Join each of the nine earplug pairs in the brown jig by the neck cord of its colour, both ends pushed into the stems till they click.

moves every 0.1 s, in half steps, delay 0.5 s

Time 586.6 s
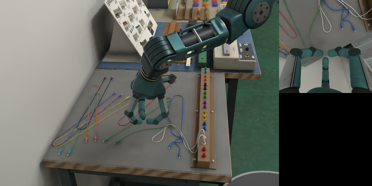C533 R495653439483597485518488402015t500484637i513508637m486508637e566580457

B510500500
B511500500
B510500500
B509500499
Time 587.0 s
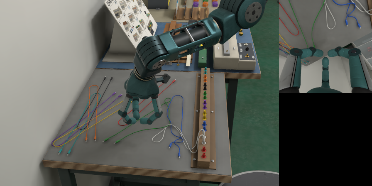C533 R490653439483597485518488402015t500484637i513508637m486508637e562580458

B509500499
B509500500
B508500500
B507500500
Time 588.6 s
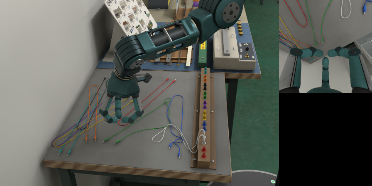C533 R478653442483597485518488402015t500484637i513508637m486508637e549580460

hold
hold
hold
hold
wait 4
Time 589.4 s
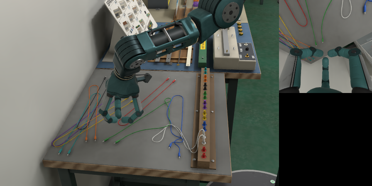C533 R478653442483597485518488402015t500484637i513508637m486508637e549580460

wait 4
R496484501
R490466502
R482454503
R480456501500498500500
R486484500
R494514501
R498518500
hold
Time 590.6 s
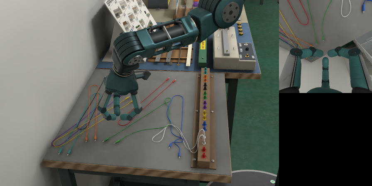C533 R477649442483597485518488402015t500484637i513508637m486508637e549580460

hold
hold
R502504500
R502516500e502518500
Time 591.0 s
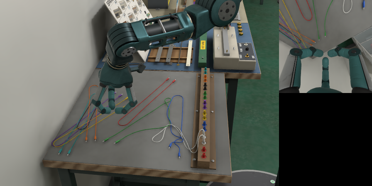C533 R474645442483597485519488403015t500484637i513508637m486508637e547578460

R500534500e502536500
R500546500e500544500
R498552500e498540498
R498550500e498540498
R500542500e500542500
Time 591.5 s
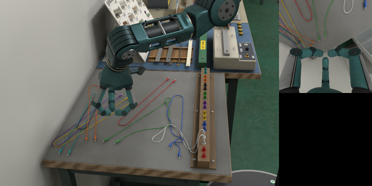C533 R474647442483597485519488403015t500484637i513508637m486508637e547578460

R500536500e502542500
R502528500e504542501
R500514502e502528502
R500504500
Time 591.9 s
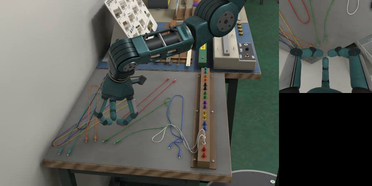C533 R474655442483597485519488403015t500484637i513508637m486508637e546586460

R500500500
hold
hold
R500520500
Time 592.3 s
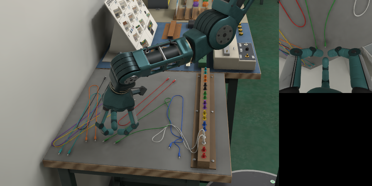C533 R474665442483597485519488403015t500484637i513508637m486508637e547595460

R500536500
R498538498502500502500
R498532498
R500524498
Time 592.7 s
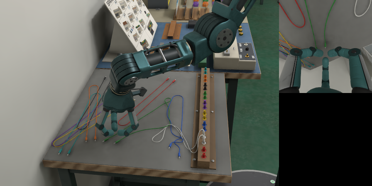C533 R474665442483597485519488403015t500484637i513508637m486508637e547597460

R500516500
hold
R500506500
hold
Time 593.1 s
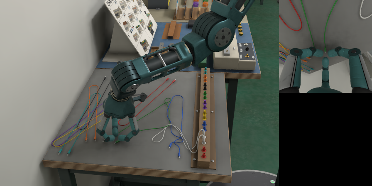C533 R474671442483597486519489402015t500484637i513508637m486508637e545595459

Rt500502501i498499501m503498500
Rt500504501i496498501m505497500
hold
Rt500504500i496498500m505497499
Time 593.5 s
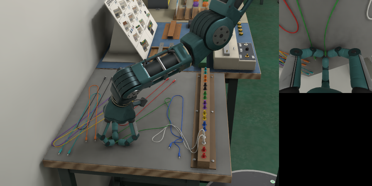C533 R474674442482597486519490402014t500485636i513507636m486508637e544594458

Rt500499500i500500501m501499499
Rt500501499i498499499m503498497
Rt500503498i495497497m506497495
Rt500505497i494497495m507496494
Ri494497496m507496495
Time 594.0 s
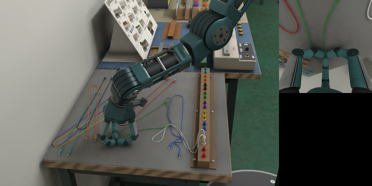C533 R473674442482597486519490402006t500489636i510506636m490506637e544594458

Rt500503498
hold
hold
R500500500
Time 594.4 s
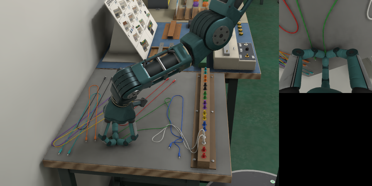C533 R474674442482597486519490402005t500489636i509505636m491505637e544594458

hold
hold
hold
Rt500502499i497498498m504498497
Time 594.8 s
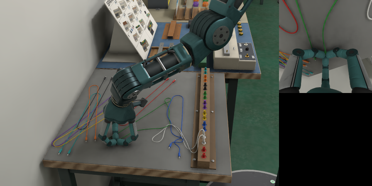C533 R474674442482597486519489402004t500490635i509505635m491505636e544594458

Rt500501500i499500500m501500500
Rt500499500i501500500m499500500
Rt500498500i502501500m498501500
R500502500t500497500i502501500m498501500
Rt500497500i503502500m497502500
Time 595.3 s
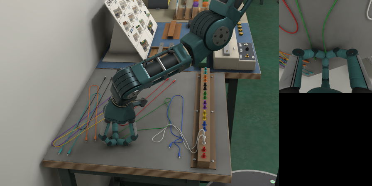C533 R474674442482597486519489402004t500490635i509505635m492505637e544594458

hold
Rt500498500i503502501
hold
R500502500
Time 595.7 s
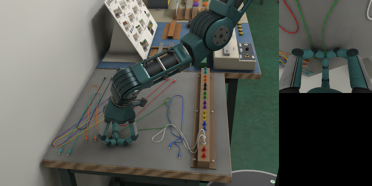C533 R474674442482597486519489402006t500488635i510506635m490506637e544594458

Rt500503502i498499502m504498500
Rm505497500
R500504498t500504502i497498502
Rt500504501i496498501m505497500
Rt500499500i500500501m501499499
Rt500501498i497498498m504498496
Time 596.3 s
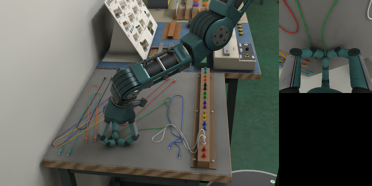C533 R473674442482597486519489402012t500486635i512507635m488507637e544594458

R498506500t500503496i495497495m506496493
Rt500505497i494497496m507496494
Rt500504498
hold
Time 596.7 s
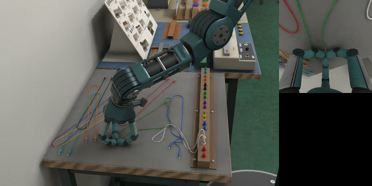C533 R474674442482597486519490402004t500490637i510505636m492505638e543594458

hold
hold
R500492500
R500478500
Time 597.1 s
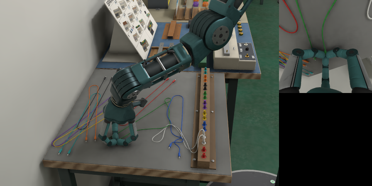C533 R473674442483597486519489402003t500490635i509505635m493504636e543594458

R498458500
R498442502498504500500
R494428513497520507500
R487424529494540515500
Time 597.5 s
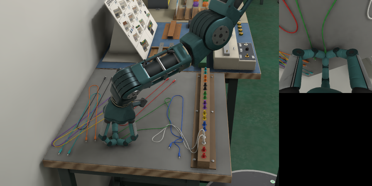C533 R473674442483597486519489402003t500490635i509505635m493504636e543594458

R476448551486566525500
R468476566477586532500
R470492574469592534500
R472492578463592533500
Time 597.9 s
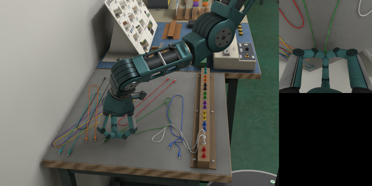C533 R473666442482597486518489402003t500490635i509505636m493504636e546596459

R483492582462594529500
R494492584462594525500
R507494590463596522500
R520496594465598520500
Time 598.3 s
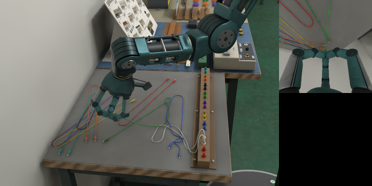C533 R468654452460591489476478406003t500490635i509505636m493504636e549599464

R532498594466598518500
R542500594466600518500
R553500586466598518500i494496495
R561502577464598516500
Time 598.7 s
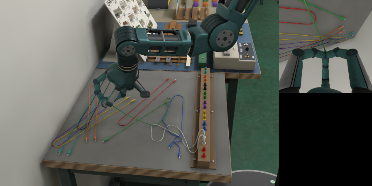C533 R463652469437578503431446452003t500490635i509505636m493504636e552602472

R572506565462598514500
R578508554461598511500
R586508540462598504500
R590508528461598498500
